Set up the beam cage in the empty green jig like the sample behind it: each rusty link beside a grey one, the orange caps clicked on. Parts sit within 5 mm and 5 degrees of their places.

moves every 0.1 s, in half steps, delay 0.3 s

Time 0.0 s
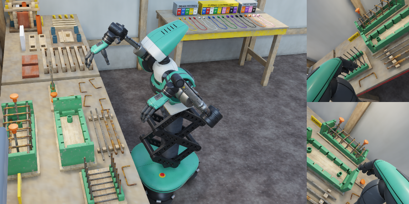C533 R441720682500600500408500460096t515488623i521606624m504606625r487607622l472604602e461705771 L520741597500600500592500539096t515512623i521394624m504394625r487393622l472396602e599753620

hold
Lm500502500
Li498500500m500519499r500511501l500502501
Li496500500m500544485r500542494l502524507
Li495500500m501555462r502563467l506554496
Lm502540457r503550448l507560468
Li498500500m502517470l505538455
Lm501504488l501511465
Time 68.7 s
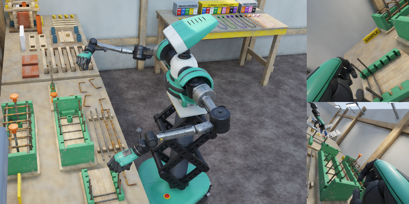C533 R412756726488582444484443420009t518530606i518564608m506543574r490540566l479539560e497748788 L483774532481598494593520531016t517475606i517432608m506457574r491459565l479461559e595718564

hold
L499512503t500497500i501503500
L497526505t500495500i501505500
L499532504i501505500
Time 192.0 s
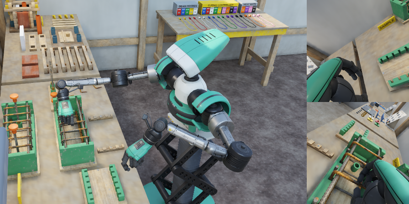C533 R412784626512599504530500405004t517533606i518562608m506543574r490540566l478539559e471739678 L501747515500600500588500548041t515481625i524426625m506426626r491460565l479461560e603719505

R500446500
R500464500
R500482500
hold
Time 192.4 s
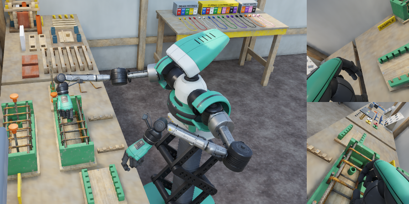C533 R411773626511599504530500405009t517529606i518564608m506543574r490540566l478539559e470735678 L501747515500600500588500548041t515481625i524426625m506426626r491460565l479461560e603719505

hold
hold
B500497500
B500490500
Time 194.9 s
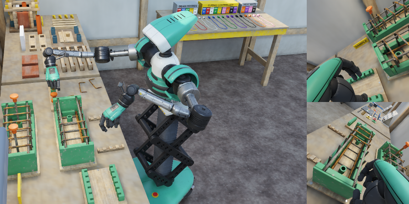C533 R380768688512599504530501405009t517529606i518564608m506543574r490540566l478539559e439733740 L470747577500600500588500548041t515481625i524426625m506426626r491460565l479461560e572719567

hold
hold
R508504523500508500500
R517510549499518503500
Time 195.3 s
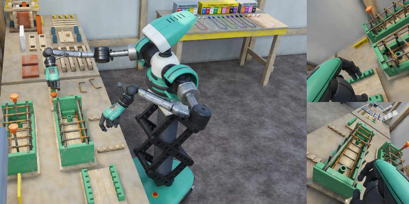C533 R380768688512599504530500405009t517529606i518564608m506543574r490540566l478539559e438733740 L470747578500600500588500548041t515481625i524426625m506426626r491460565l479461560e572719568

R526516578497528505500
R533520592497534505500
R537524599497536503500
R539528597497538503500
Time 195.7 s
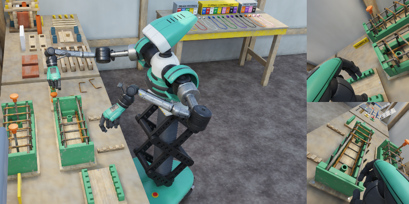C533 R382770694510599503522501402009t517529606i518564608m506543574r490540566l478539559e442741755 L470747577500600500588500548041t515481625i524426625m506426626r491460565l479461560e572719568

R539530597499538504500
R536532595499536504500e583468616
R536534594499534503500
R534534590497534503500
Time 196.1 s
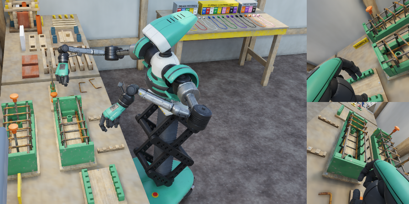C533 R388775712508600499498499400009t517529606i518564608m506543574r490540566l478539559e452746776 L470747577500600500588500548041t515481625i524426625m506426626r491460565l479461560e572719568

R532530582497532505500
R532530576499530504500e546328535 Le499500498
R531530580501532504500
R530532595499536504500
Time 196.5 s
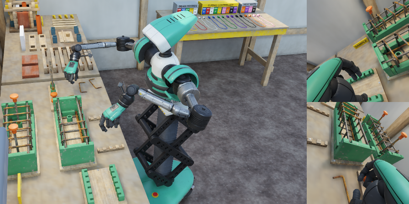C533 R395782732504600496473497404009t517529606i518564608m506543574r490540566l478539559e470734799 L470747577500600500588500548041t515481625i524426625m506426626r491460565l479461560e572719568

R534536601497538505500
R536536602497540505500e558474516
R537536599499538503500e565496523
R539538597499536503500e565510523
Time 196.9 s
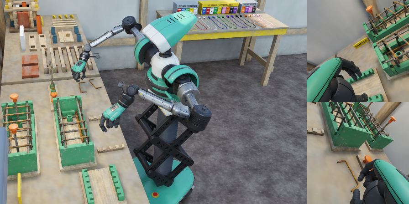C533 R402788749500600495451496413010t517529606i518564608m506543574r490540566l478539559e479703804 L470747577500600500588500548041t515481625i524426625m506426626r491460565l479461560e572719568

R538536588499536503500e561516520
R535532579499532503500e558520516
R527526563501524502500e546520512
R520520546501516502500e532518508
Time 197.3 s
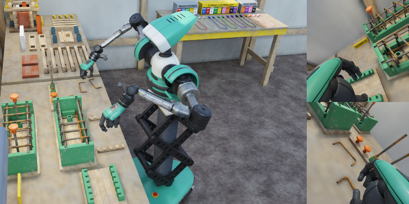C533 R409796770495600494429492430010t517529606i518564608m506543574r490540566l478539559e492701808 L470747577500600500588500548041t515481625i524426625m506426626r491460565l479461560e572719568

R511512528501512502500e523510505
R504504513
hold
R500500500
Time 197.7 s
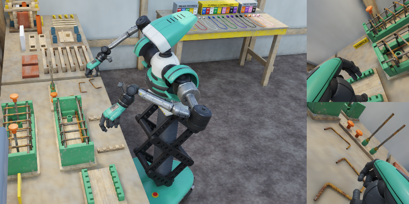C533 R414801783491599494417489445010t517529606i518564608m506543574r490540566l478539559e502705811 L470747577500600500588500548041t515481625i524426625m506426626r491460565l479461560e572719568

hold
R500510500
R498534501e493530504
R496552499499502498500e489546506
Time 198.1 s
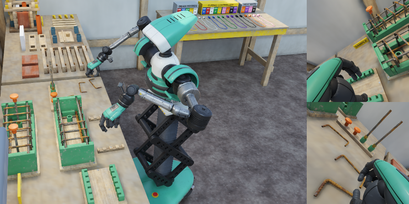C533 R414802785491599494416489447010t517529606i518564608m506543574r490540566l478539559e504706811 L470747577500600500588500548041t515481625i524426625m506426626r491460565l479461560e572719568

R495556497e489542504
R497548499
R500534500
R500520500
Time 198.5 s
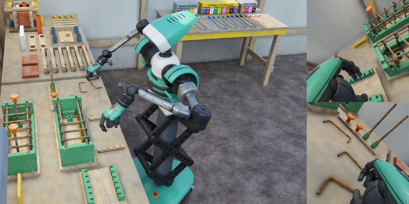C533 R414810785492599494416490447010t517529606i518564608m506543574r490540566l478539559e502711812 L470747577500600500588500548041t515481625i524426625m506426626r491460565l479461560e572719568

hold
hold
hold
R500502500
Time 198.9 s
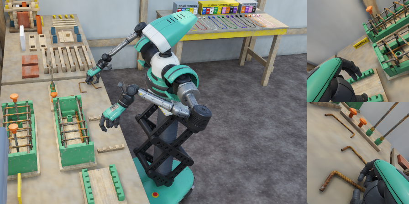C533 R414816785492599494416490447010t517529606i518564608m506543574r490540566l478539559e500717812 L470747577500600500588500548041t515481625i524426625m506426626r491460565l479461560e572719568

R500506500
R500510500
R502510499
R500500500
R500498500
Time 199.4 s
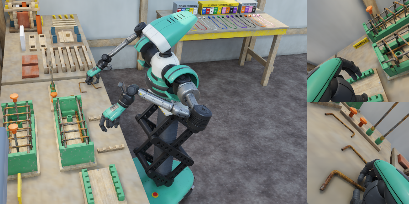C533 R413817785492599494416490447009t517529606i518564608m506543574r490540566l478539559e500717812 L470747577500600500588500548041t515481625i524426625m506426626r491460565l479461560e572719568

Rt501499502
hold
hold
hold
